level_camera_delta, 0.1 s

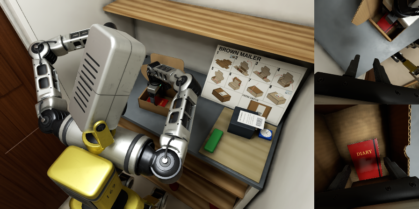R -43 799 791, 0 100 0, -45 0 -89, 85. L -206 602 837, 8 99 15, 7 15 -99, 36. Base. Camera 838, -4 73 68, 100 5 0

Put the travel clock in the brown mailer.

R501450499500500500500 L500500500
